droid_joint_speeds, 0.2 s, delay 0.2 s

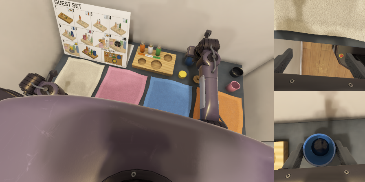R joints 20 1 -6 78 0 -72 5, 644 -191 859, 44 0 -90, 1 -100 0, 63. L joints -23 -8 38 122 42 -102 -80, 210 440 842, 0 0 -100, 0 -100 0, 110. Torso joints 791. Base. Head 14 68. Camera 109 15 1477, 36 9 -93, 24 -97 0

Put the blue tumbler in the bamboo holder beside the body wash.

[0.01, 0.00, 0.01, -0.01, -0.01, 0.00, 0.00, 0.52, 0.00, 0.00, 0.00, 0.00, 0.00, 0.00, 0.00, 0.00, 0.000, 0.000, 0.000, 0.00, 0.00, 0.00]
